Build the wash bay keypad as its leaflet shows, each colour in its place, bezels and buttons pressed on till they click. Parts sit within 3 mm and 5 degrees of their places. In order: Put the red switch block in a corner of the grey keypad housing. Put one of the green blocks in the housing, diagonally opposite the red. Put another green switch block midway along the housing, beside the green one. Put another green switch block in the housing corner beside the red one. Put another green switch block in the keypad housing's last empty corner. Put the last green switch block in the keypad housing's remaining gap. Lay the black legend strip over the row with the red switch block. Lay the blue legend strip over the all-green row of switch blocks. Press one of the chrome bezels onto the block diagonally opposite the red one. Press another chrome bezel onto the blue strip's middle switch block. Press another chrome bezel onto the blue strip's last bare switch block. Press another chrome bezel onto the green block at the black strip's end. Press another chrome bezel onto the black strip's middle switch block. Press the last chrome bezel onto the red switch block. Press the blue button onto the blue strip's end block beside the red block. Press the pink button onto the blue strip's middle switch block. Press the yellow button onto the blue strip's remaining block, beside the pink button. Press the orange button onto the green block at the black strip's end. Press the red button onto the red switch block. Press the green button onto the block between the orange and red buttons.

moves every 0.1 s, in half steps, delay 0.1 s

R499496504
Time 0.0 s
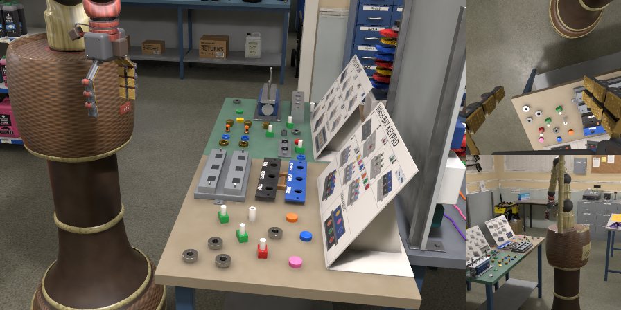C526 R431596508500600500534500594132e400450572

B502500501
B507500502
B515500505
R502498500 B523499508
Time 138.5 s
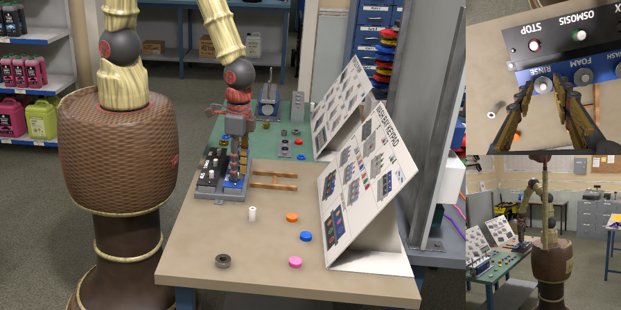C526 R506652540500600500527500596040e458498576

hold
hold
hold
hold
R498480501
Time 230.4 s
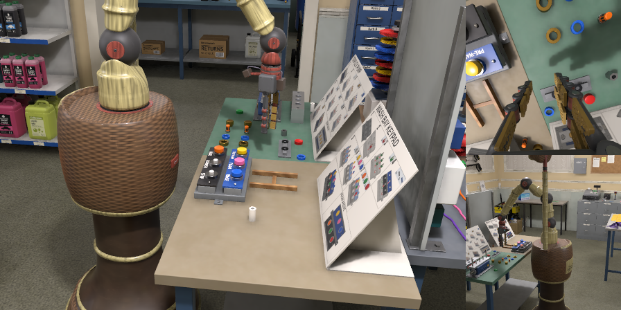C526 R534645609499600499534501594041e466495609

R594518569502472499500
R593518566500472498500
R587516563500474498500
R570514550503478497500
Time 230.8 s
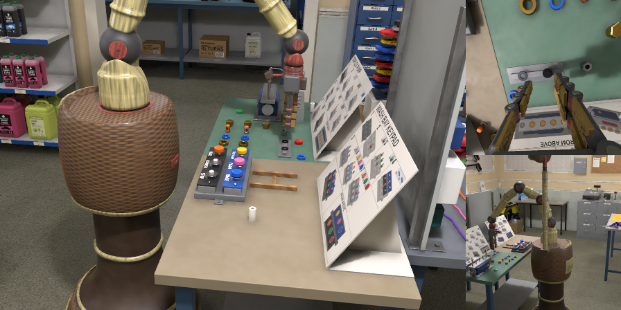C526 R553649622499600499516501599041e479503616

R550508537503484497500
R524504518
hold
hold
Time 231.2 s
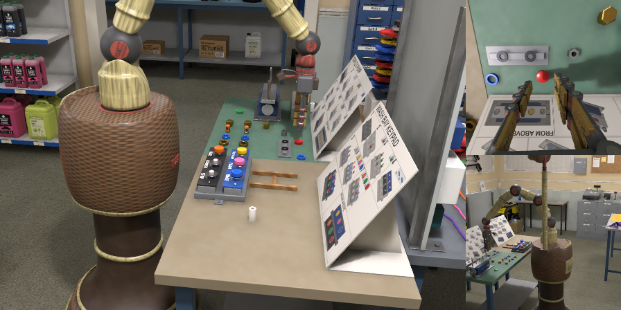C526 R563651629499600500506500600041e487509620

hold
hold
R499516498
R499534498
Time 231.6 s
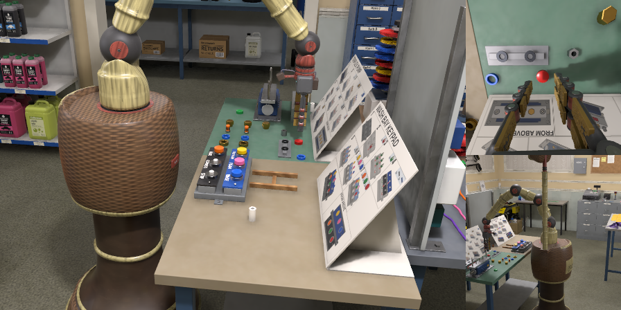C526 R562651629500600500507500600041e487509620

R497546497
R498544500
R496540499
R498530500500500500460
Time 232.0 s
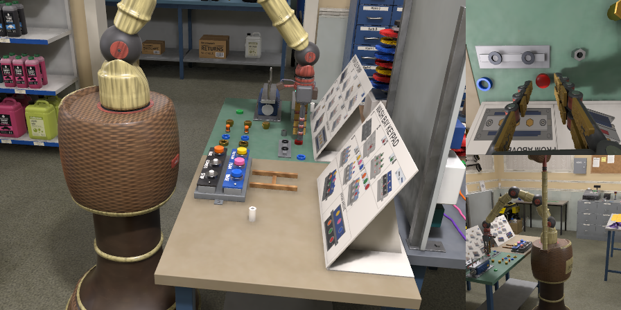C526 R563661629500600500507500600041e491514620

R499516498
R498506500
hold
R496496499
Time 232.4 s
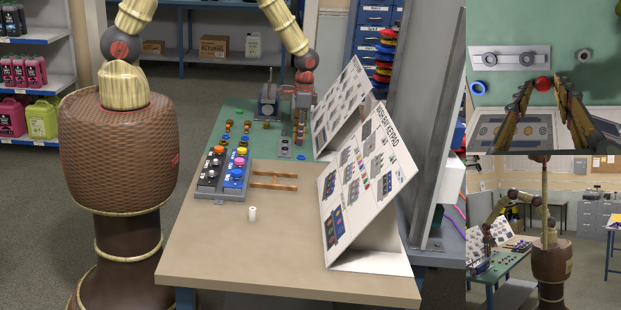C526 R563665629500600500507500600039e493517620

hold
hold
hold
hold
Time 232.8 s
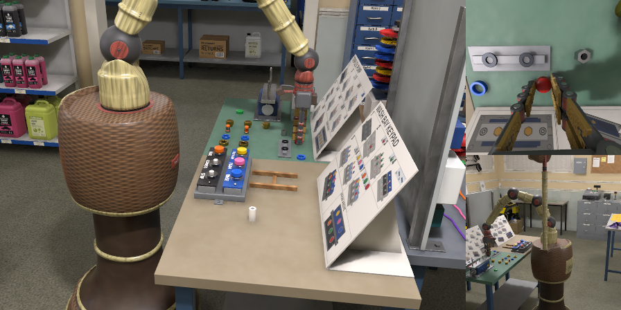C526 R563665629500600500507500600028e493517620

hold
R498478500
R497456497
R489428487
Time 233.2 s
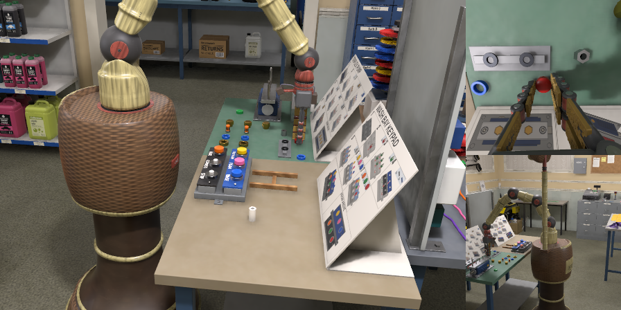C526 R563663629500600500507500600028e492517620

R473418468
R452430443
R433456421
R421476410
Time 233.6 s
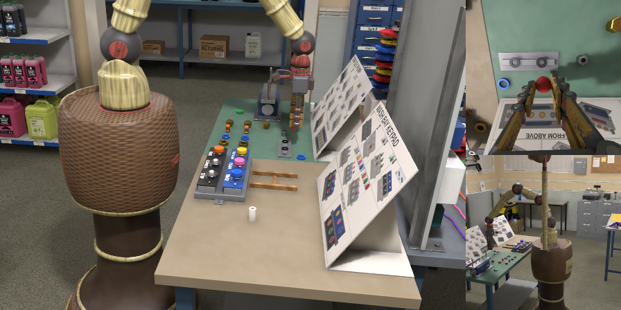C526 R556649622500600500507500600028e483506617

R420478408
R420480408
R420480406
R420482406
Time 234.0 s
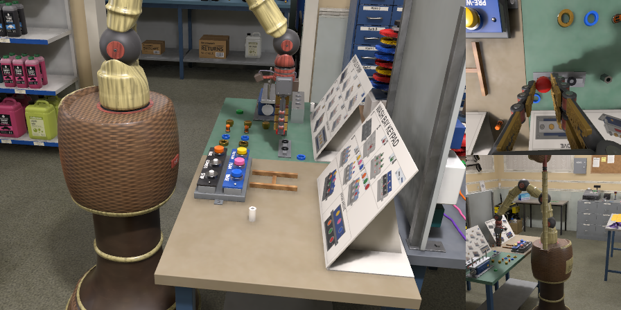C526 R541645603500600501507499600028e472498608

R420484406
R420488408
R420490406
R420492406
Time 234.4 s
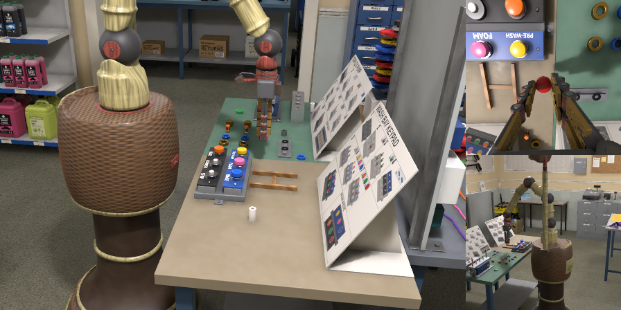C526 R526642585500600501507499600028e461493600

R419494405
R419496405
R419498405
R420498406
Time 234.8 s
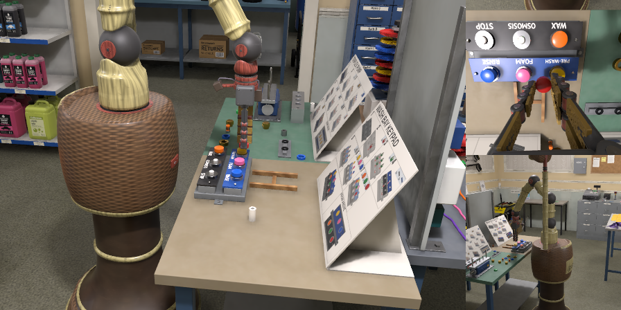C526 R510642566500600501507499600028e452490593

R420500408
R422500408
R428504416
R447518439
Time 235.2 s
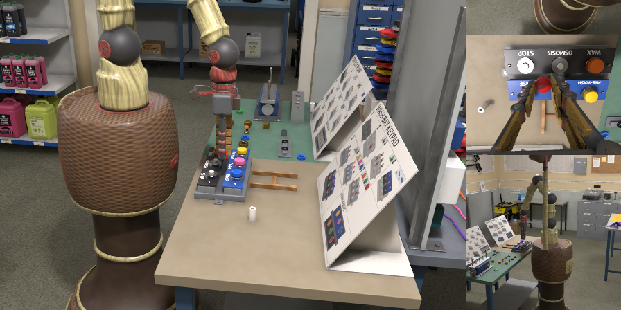C526 R495642548501600501506499600028e445489586

R469532468
R488526489
R499510496
hold
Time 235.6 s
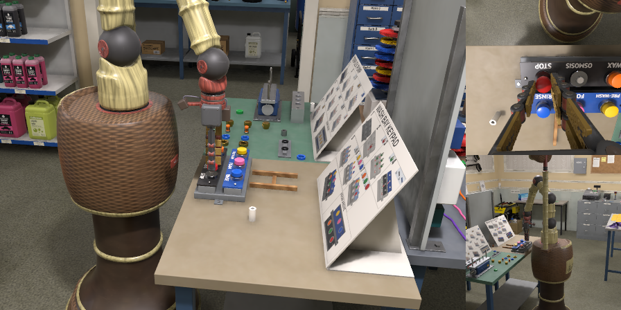C526 R489647542500600501507499600028e446491581

hold
hold
R498498501
hold
hold
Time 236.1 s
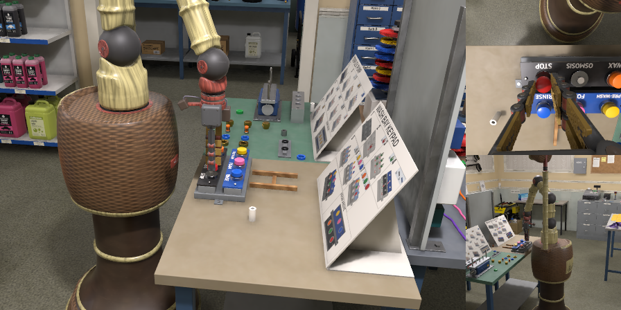C526 R489647541500600500507500600028e446491581

hold
R499496504
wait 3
R496500499
R496504501
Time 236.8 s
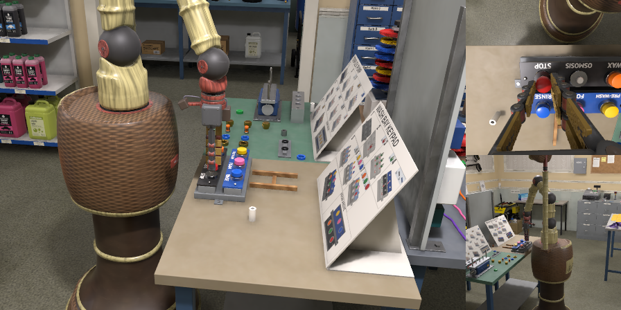C526 R489647542499600500507500600028e446491581

R496510501
R498512501
R498512500
R498512500
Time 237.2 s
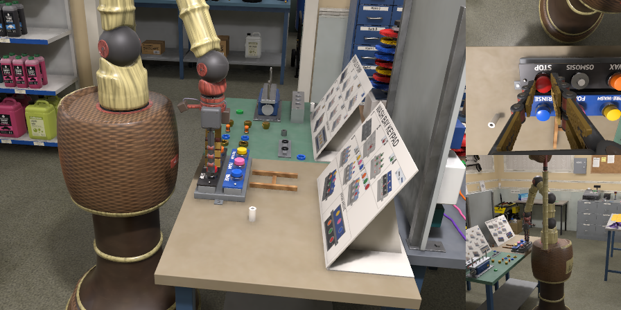C526 R489649542499600500507500600028e447493580

R498516501
R500514502
hold
hold
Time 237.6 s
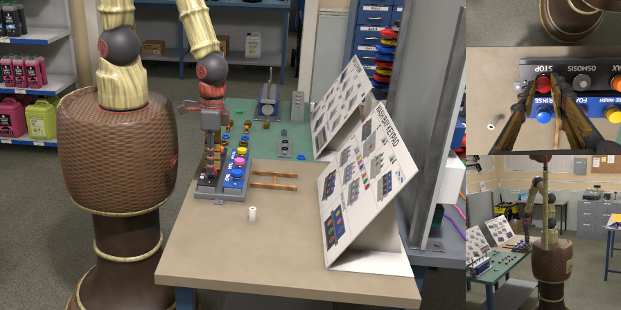C526 R489650541499600500507500600028e448493579

R500504502
R500494502
R500492502
hold
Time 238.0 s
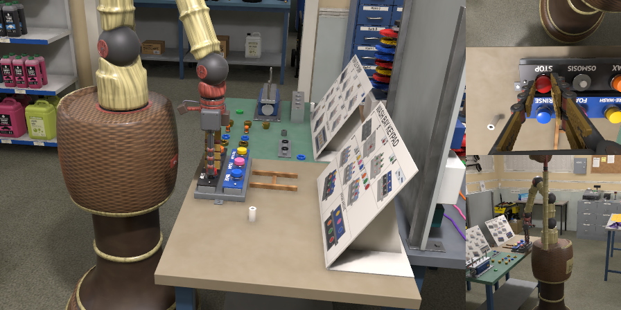C526 R489650541499600500507500600028e448493579

hold
R500492502500500498510
R500492502500500498508
hold
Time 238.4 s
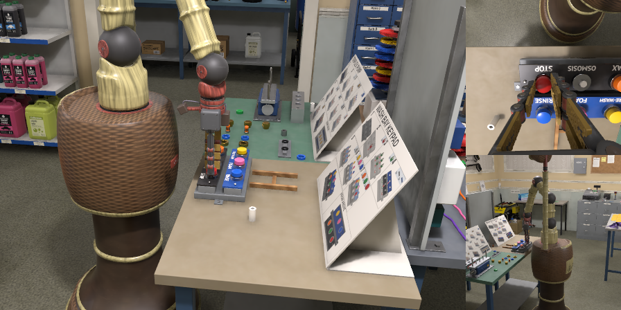C526 R489650541499600500507500600028e447493579

hold
hold
hold
hold
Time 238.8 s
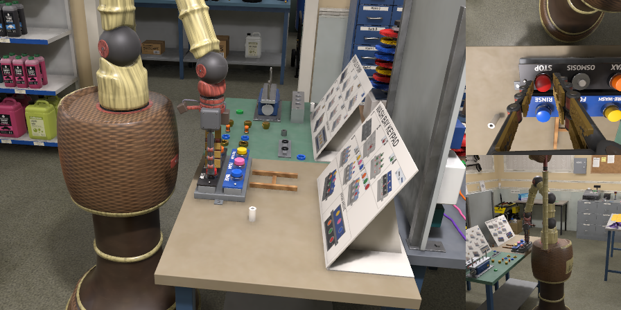C526 R489649542500600500507500600036e447493580

hold
R500478502
R500460506500500500505
R503448530
R505456561
